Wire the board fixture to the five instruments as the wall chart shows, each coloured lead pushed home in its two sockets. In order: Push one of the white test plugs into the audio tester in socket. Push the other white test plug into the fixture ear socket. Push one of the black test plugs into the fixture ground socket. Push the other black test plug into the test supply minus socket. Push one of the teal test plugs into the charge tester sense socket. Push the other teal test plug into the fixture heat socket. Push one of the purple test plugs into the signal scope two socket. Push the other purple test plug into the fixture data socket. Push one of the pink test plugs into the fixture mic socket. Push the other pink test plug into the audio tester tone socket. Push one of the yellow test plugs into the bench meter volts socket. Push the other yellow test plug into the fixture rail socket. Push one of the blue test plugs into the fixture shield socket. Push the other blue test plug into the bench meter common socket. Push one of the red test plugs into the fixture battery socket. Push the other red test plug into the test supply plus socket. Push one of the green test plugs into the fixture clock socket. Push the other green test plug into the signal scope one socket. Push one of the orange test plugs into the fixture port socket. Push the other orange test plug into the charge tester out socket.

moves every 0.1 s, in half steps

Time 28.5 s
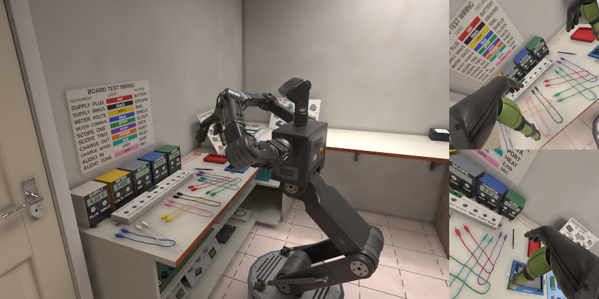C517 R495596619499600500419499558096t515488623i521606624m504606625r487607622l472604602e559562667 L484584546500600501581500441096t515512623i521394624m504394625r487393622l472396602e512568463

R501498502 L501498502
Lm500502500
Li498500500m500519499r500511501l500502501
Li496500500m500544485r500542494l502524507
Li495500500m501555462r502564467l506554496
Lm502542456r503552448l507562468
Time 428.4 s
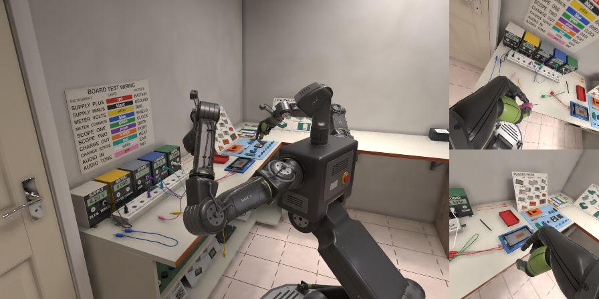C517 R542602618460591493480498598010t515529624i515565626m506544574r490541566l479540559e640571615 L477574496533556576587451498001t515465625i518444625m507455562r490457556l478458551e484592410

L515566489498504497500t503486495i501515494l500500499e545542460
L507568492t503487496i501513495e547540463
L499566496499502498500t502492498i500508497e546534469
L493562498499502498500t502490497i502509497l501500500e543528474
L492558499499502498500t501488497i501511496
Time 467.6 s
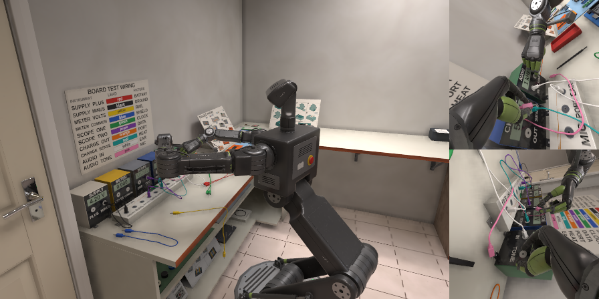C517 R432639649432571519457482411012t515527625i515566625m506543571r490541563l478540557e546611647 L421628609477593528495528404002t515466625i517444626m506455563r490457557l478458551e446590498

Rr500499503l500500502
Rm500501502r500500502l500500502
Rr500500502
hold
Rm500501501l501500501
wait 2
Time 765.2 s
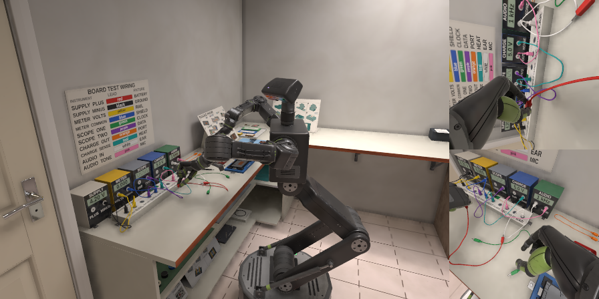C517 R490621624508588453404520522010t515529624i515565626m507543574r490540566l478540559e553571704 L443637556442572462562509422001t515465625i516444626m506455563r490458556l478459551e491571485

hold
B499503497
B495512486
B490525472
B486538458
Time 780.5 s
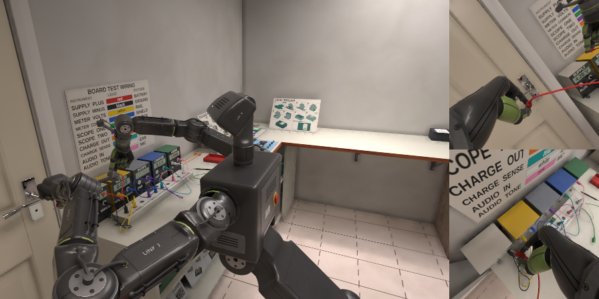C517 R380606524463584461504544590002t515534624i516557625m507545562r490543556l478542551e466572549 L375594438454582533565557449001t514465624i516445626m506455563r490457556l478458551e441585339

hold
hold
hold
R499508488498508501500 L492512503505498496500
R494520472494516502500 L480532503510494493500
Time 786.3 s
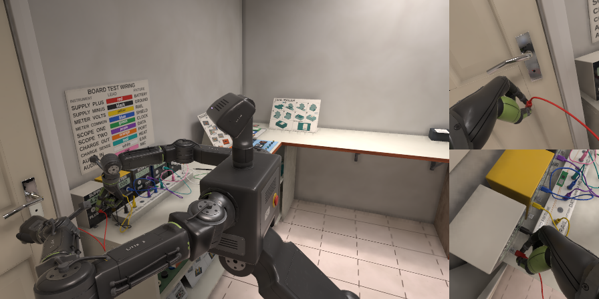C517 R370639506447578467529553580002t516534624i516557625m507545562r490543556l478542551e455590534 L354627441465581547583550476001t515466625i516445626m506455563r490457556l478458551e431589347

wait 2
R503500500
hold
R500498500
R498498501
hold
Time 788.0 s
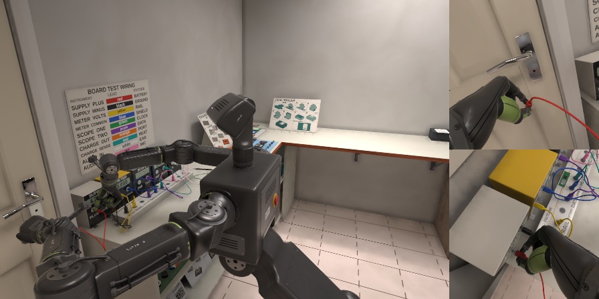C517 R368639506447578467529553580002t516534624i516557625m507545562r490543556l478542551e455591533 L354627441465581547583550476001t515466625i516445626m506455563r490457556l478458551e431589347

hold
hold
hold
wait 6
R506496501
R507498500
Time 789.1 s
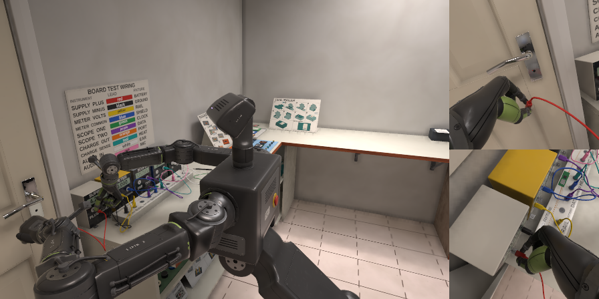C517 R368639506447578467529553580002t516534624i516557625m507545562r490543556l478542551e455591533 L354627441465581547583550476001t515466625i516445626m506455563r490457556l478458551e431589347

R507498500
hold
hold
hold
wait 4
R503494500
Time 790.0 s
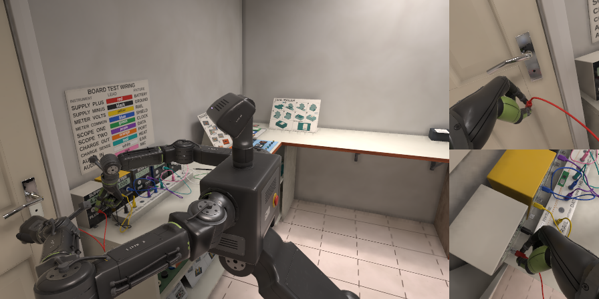C517 R369639506447578467529553580002t515534624i516557625m507545562r490543556l478542551e455591534 L354627441465581547583550476001t515466625i516445626m506455563r490457556l478458551e431589347

R503490500
R503488500
R501492502
R500496503
R500498503
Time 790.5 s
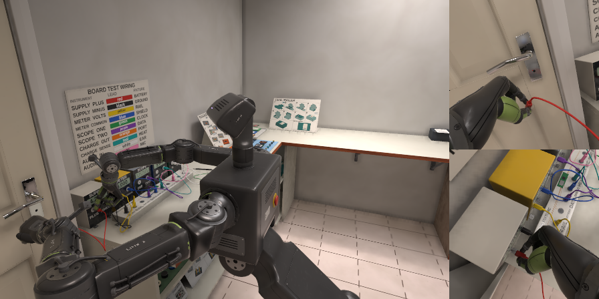C517 R368638506447578467529553580002t515534624i516557625m507545562r490543556l478542551e455590533 L354627441465581547583550476001t515466625i516445626m506455563r490457556l478458551e431589347

R500498503
R503498500t502509497i501491497
hold
hold
hold
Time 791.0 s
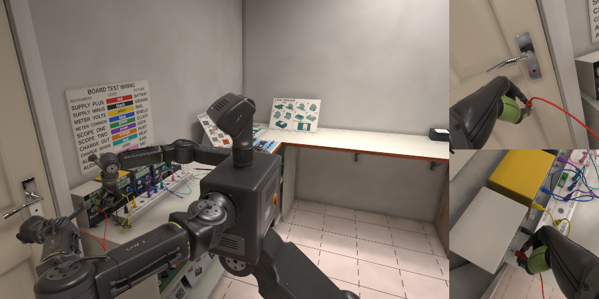C517 R368638506447578467529553580001t515534624i516557625m507545562r490543556l478542551e455590533 L354627441465581547583550476001t515466625i516445626m506455563r490457556l478458551e431589347

hold
hold
R500496503t502508498
hold
R500498503t502509498
R500498503t503511497i502488496
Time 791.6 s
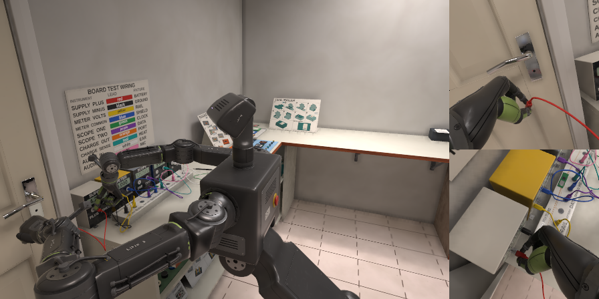C517 R368638506447578467529553580002t515534624i516557625m507545562r490543556l478542551e455590533 L354627441465581547583550476001t515466625i516445626m506455563r490457556l478458551e431589347

Rt503513496i502487495
Rt503515495i503484494
Rt503517494i503483493
Rt504519493i504481492
Rt504518493
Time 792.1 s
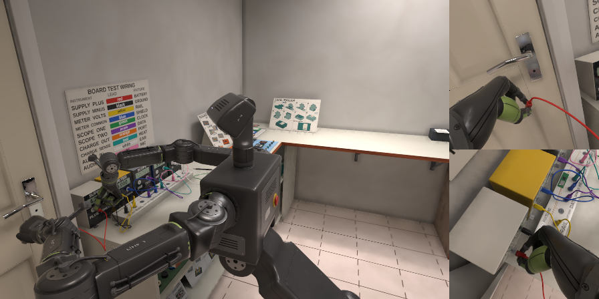C517 R368638506447579467529553580000t515535624i518557625m507545562r490543556l478542551e455590533 L354627441465581547583550476001t515466625i516445626m506455563r490457556l478458551e431589347

R503496500
R509498498t505511497i494486494
R512498499t507505499i491492497
R510498497
Ri497491497
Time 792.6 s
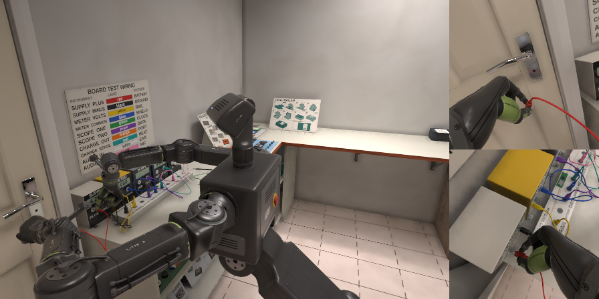C517 R369638506447578467529553580001t517534624i518557626m507545562r490543556l478542551e455590534 L354627441465581547583550476001t515466625i516445626m506455563r490457556l478458551e431589347

Ri500492497
hold
hold
Rt500508498
hold
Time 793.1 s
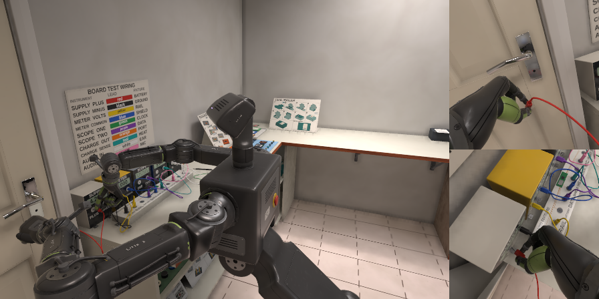C517 R369638506447578467529553580002t519534624i516557626m507545562r490543556l478542551e455590534 L354627441465581547583550476001t515466625i516445626m506455563r490457556l478458551e431589347

hold
hold
hold
Rt499508497
hold
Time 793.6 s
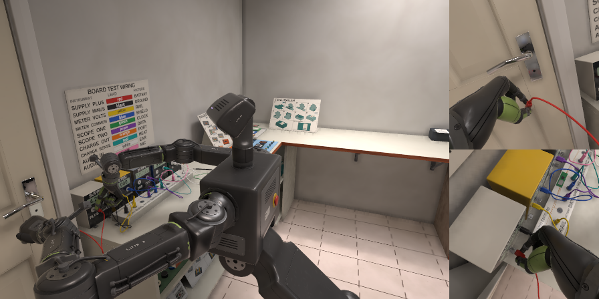C517 R369638506447578467529553580002t518534624i516557626m507545562r490543556l478542551e455590534 L354627441465581547583550476001t515466625i516445626m506455563r490457556l478458551e431589347

R504496502498498501500
R504498502500494503500
R503500500502488506500
R501502502504482509500
R502500503504482509500
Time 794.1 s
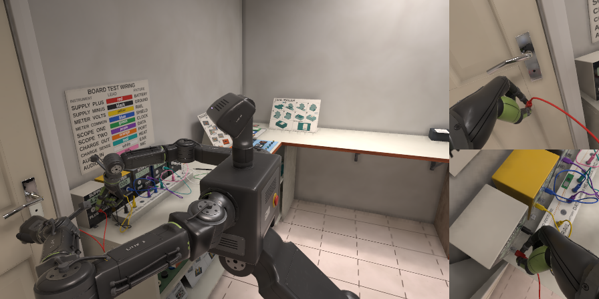C517 R370638505447577464522553582002t517534624i516557625m507545562r490543556l478542551e457591538 L354627441465581547583550476001t515466625i516445626m506455563r490457556l478458551e431589347

R502500503502486506500
R503500500502492503500
R503500500501496502500
hold
hold
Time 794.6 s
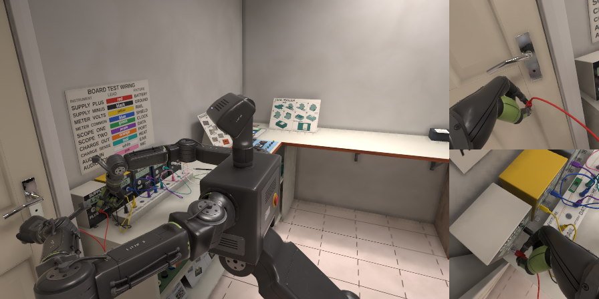C517 R369639506447576461512552585002t517534624i516557625m507545562r490543556l478542551e458591540 L354627441465581547583550476001t515466625i516445626m506455563r490457556l478458551e431589347

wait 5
R502498503
hold
R500498503
hold
R500498500
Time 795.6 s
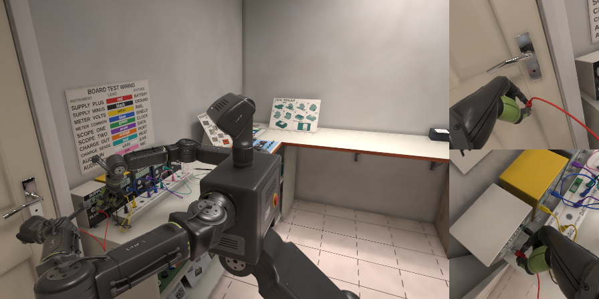C517 R369639506447576461512552585002t517534624i516557625m507545562r490543556l478542551e458591540 L354627441465581547583550476001t515466625i516445626m506455563r490457556l478458551e431589347

R500498503
R500498503
R500498503
R500498503
hold
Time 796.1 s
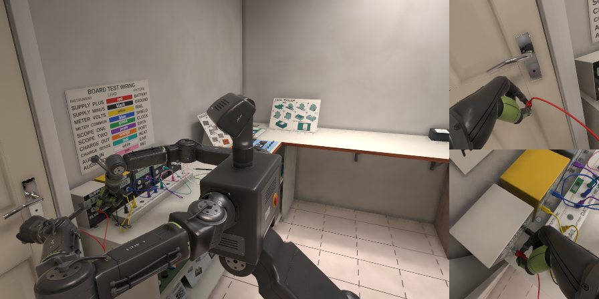C517 R368639506447576461512552585002t516534624i516557625m507545562r490543556l478542551e457592539 L354627441465581547583550476001t515465625i516445626m506455563r490457556l478458551e431589347

R503498500t500508498i501491497
Ri501490497
Rt501509498
hold
hold
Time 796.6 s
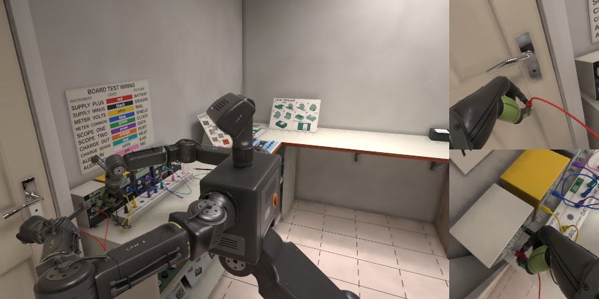C517 R368639506447576461512552585002t515534624i516556626m507545562r490543556l478542551e457592539 L354627441465581547583550476001t515465625i516445626m506455563r490457556l478458551e431589347

hold
Rt501508498i501491497
hold
hold
R506496501
hold
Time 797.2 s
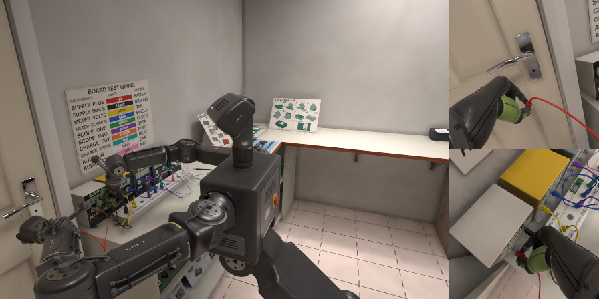C517 R369639506447576461512552585002t515534624i516556626m507545562r490543556l478542551e458592540 L354627441465581547583550476001t515465625i516445626m506455563r490457556l478458551e431589347

R504496499
R506498498
hold
hold
hold
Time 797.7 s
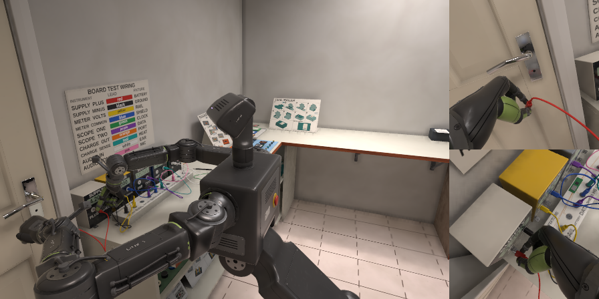C517 R369639506447576461512552585002t515534624i516556626m507545562r490543556l478542551e458592540 L354627441465581547583550476001t515465625i516445626m506455563r490457556l478458551e431589347

R502498499499504498500
R502498499496506495500
R502498499497510492500
R502498499497514490500
R502496496497514490500
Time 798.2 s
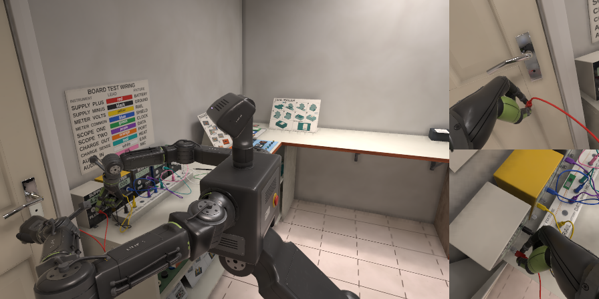C517 R369639505449578464523553582002t515534624i516556626m507545562r490543556l478542551e456591536 L354627441465581547583550476001t515465625i516445626m506455563r490457556l478458551e431589347

R503496498497512490500
R502498499497510492500
R502500499496506495500
hold
hold
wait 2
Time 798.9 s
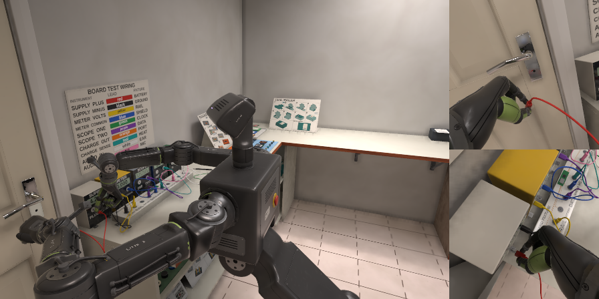C517 R369639505451580465530553579002t515534624i516556626m507545562r490543556l478542551e454591532 L354627441465581547583550476001t515465625i516445626m506455563r490457556l478458551e431589347

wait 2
R504496502
R502496503
hold
R500498503 Lt503478492
hold
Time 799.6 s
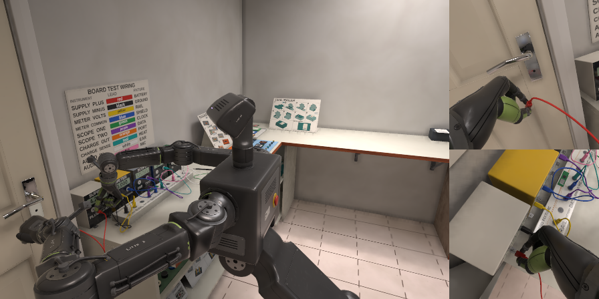C517 R369639506451580465530553579002t515534624i516556626m507545562r490543556l478542551e454591532 L354627441465581547583550476001t515465625i516445626m506455563r490457556l478458551e431589347

R500498503
hold
R500498500
R498498501
hold
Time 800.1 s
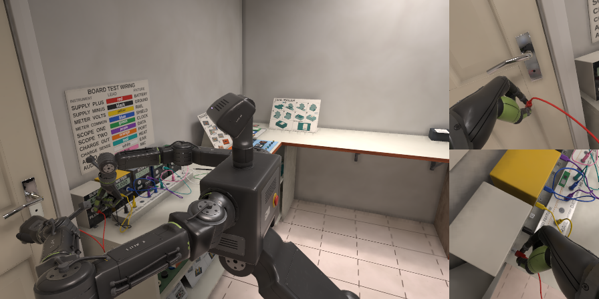C517 R368639506451580465530553579002t515534624i516557626m507545562r490543556l478542551e454591531 L354627441465581547583550476001t515465625i516445626m506455563r490457556l478458551e431589347

R500498503
hold
R500496503
R500496503
Rt502509497i502490496
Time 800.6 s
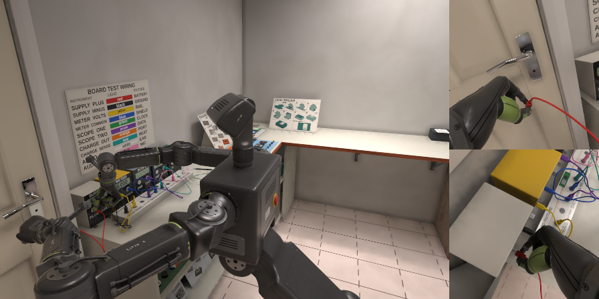C517 R367639506451580465530553579002t515534624i516557626m507545562r490543556l478542551e454591530 L354627441465581547583550476001t515465625i516445626m506455563r490457556l478458551e431589347

R503498500t502511496i502488495
hold
Rt501511497
hold
hold
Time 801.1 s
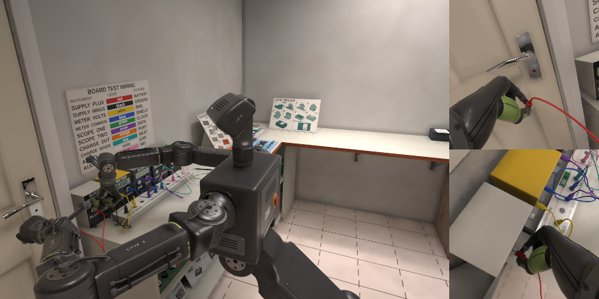C517 R367639506451580465530553579002t516534624i516556625m507545562r490543556l478542551e454591530 L354627441465581547583550476001t515465625i516445626m506455563r490457556l478458551e431589347

hold
Rt500508497i501492497
hold
Rt501508498
hold
hold
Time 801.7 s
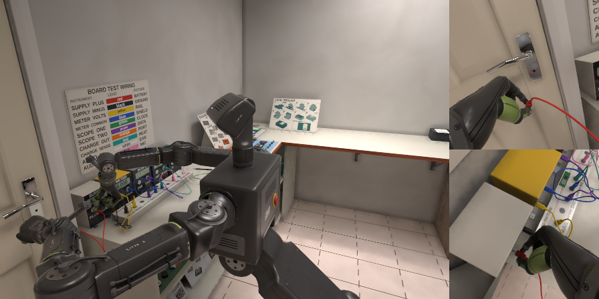C517 R367639506451580465530553579002t515534624i516557625m507545562r490543556l478542551e454591530 L354627441465581547583550476001t515465625i516445626m506455563r490457556l478458551e431589347

R498498501t501513496i502487495m500500501
R496500501t502517494i503483493
R494500499t502519493i503481492
R493498500t503522492i504477490
R495496504t504525489i505473487
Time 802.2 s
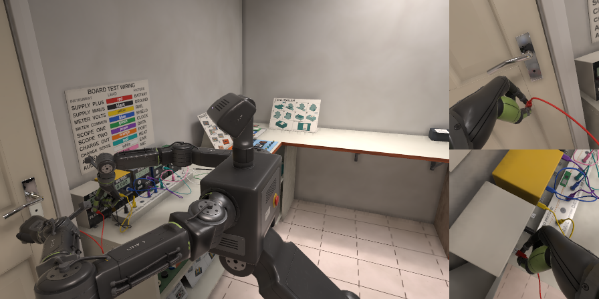C517 R367640506452580465531553579000t514535624i516557625m507545563r490543556l478542551e453592528 L354626441465581547583550476001t515465625i516445626m506455563r490457556l478458551e431589347

R496494505t505528487i506470484
R495492506t506531485i507466481
R494492505t506533483i508463477
R496494501m500500499
R494496499i508463478
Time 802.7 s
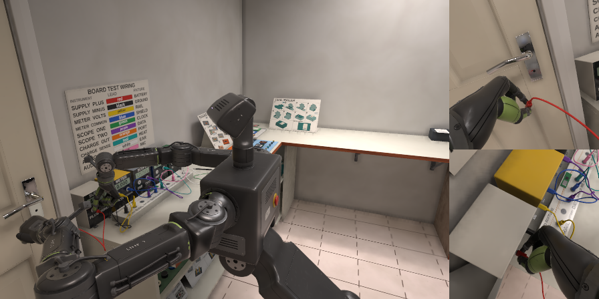C517 R366639506452580465531553579000t515537623i516557625m507545563r490543556l478542551e453591528 L354627441465581547583550476001t515465625i516445626m506455563r490457556l478458551e431589347

R493496498
R490498497 Lt504478492
R492496499
R490494500
hold
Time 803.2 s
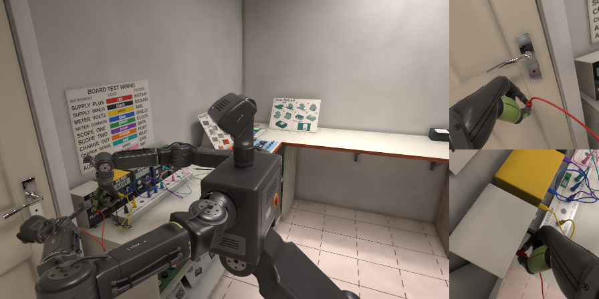C517 R365639506452581465531553579000t514538623i516558626m507545562r490543556l478542551e453591526 L354626441465581547583550476001t515465625i516445626m506455563r490457556l478458551e431589347

hold
Rt507530485
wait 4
R490496500
hold
R490496503t506532483i508463478
R491496504
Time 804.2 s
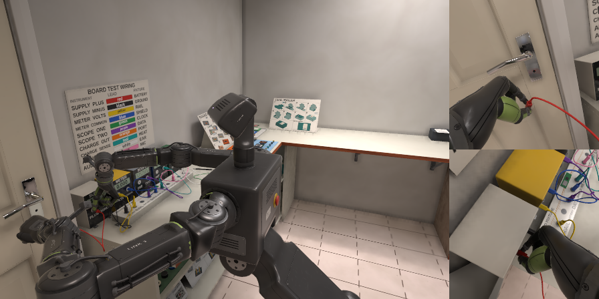C517 R365639506452581465531553579000t514538623i516558626m507545562r490543556l478542551e452591525 L354626441465581547583550476001t515465625i516445626m506455563r490457556l478458551e431589347

R491494504
R491492502
hold
R492494499
hold
hold
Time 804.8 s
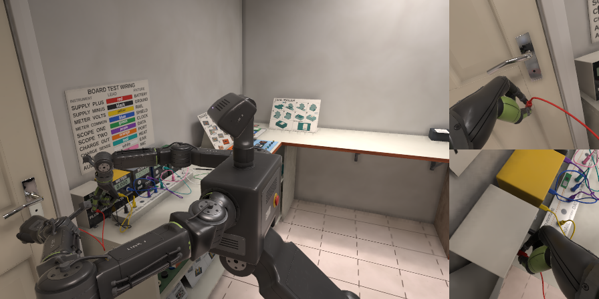C517 R365639506452581465531553579000t514539623i516559626m507545562r490543556l478542551e452591525 L354626441465581547583550476001t515465625i516445626m506455563r490457556l478458551e431589347

hold
R490496500
R488496501
R490498500
R492498499
R493496500
